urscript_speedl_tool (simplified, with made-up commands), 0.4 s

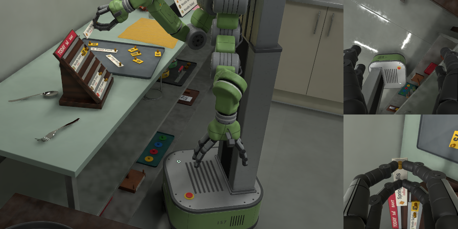R -289 703 1730, -84 54 7, 54 84 -5, 4, tips 18 -10 146, 18 9 147, -18 7 146, -18 -3 146. L 182 838 1018, 0 100 0, -99 0 -10, 126, tips 18 74 147, 18 -74 147, -18 -74 147, -18 74 147. Base. Camera 927, 2 56 83, 100 -4 0

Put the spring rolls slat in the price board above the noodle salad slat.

right: speedl(in_tool([-0.003, 0.005, 0.045, 0.04, 0.05, 0.00]), a=5)
right: rq_move(255)
right: set_thumb([0.000, 0.000, 0.000])
right: set_index([0.000, 0.000, 0.000])
right: set_middle([0.000, 0.000, 0.000])
right: set_ring([0.000, 0.000, 0.000])
left: speedl(in_tool([0.000, 0.000, 0.000, 0.00, 0.00, 0.00]), a=5)
left: rq_move(0)
left: set_thumb([0.000, 0.000, 0.000])
left: set_index([0.000, 0.000, 0.000])
left: set_middle([0.000, 0.000, 0.000])
left: set_ring([0.000, 0.000, 0.000])
set_base([0.000, 0.000, 0.000])
